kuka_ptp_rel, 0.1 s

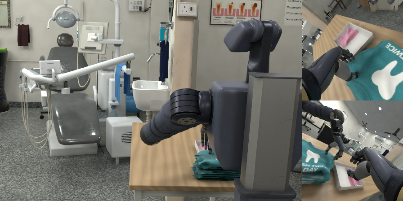R joints 44 52 -49 93 125 -38 -66, 579 -143 182, 27 56 -79, 33 71 62, 28, tips 15 25 124, 21 68 125, 4 68 125, -12 68 122, -27 71 109. L joints 54 21 -63 94 35 -79 44, 573 30 91, -8 2 -100, -96 28 8, 46, tips 15 -16 124, 21 -77 125, 4 -77 126, -12 -78 122, -28 -80 110. Torso joints 615. Base. Camera -1201 388 705, 98 -3 -21, -3 -100 3

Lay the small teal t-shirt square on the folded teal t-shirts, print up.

L: PTP_REL {A1 -0.22, A2 -0.07, A3 -0.11, A4 -0.27, A5 -0.22, A6 0.35, A7 -0.02}
